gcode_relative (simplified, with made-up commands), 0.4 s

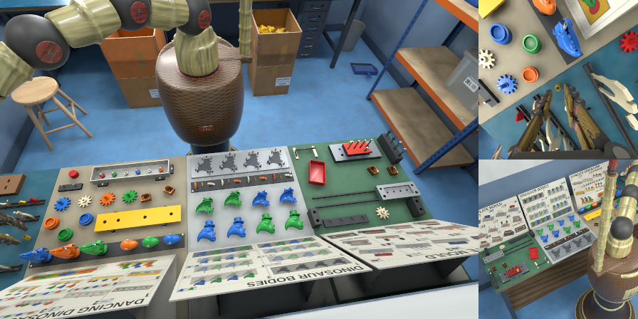R 560 -617 53, -1 1 -100, 86 -51 -1, 28. Base. Camera 879 27 800, -56 9 -83, 14 99 2

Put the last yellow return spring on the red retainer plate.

G91 G1 X-0.7 Y-0.4 Z-18.0
